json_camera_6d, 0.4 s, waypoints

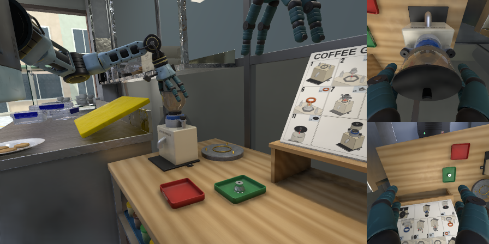R 171 -147 380, 6 98 18, -36 -15 92, 112, tips 19 -66 131, 19 66 131, -19 66 131, -19 -66 131. L -38 -106 860, 35 87 33, -51 -12 85, 112, tips 19 65 131, 19 -67 130, -19 -67 130, -19 67 130. Base. Camera 324, -6 -98 -18
{"right": {"position": [0.171, -0.147, 0.380], "rotation": [-0.931, 0.119, -0.346, -0.361, -0.145, 0.921], "gripper": 0.112, "thumb": [0.019, -0.066, 0.131], "index": [0.019, 0.066, 0.131], "middle": [-0.019, 0.066, 0.131], "ring": [-0.019, -0.066, 0.131]}, "left": {"position": [-0.038, -0.106, 0.860], "rotation": [-0.787, 0.472, -0.398, -0.506, -0.122, 0.854], "gripper": 0.112, "thumb": [0.019, 0.065, 0.131], "index": [0.019, -0.067, 0.130], "middle": [-0.019, -0.067, 0.130], "ring": [-0.019, 0.067, 0.130]}, "base": [0.000, 0.000, 0.000]}

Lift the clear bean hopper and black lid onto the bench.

{"right": {"position": [0.171, -0.147, 0.380], "rotation": [-0.930, 0.120, -0.346, -0.362, -0.147, 0.921], "gripper": 0.112, "thumb": [0.019, -0.066, 0.131], "index": [0.019, 0.066, 0.131], "middle": [-0.019, 0.066, 0.131], "ring": [-0.019, -0.066, 0.131]}, "left": {"position": [-0.038, -0.106, 0.860], "rotation": [-0.790, 0.471, -0.393, -0.500, -0.124, 0.857], "gripper": 0.087, "thumb": [0.019, 0.053, 0.132], "index": [0.019, -0.053, 0.132], "middle": [-0.019, -0.053, 0.132], "ring": [-0.019, 0.053, 0.132]}, "base": [0.000, 0.000, 0.000]}
